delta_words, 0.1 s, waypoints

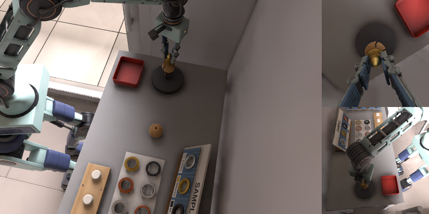R 48 777 623, 0 100 -1, -84 0 55, 24. Camera 952, 2 89 46, 100 -2 0

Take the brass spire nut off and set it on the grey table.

R up 3 ccw 49 close 24
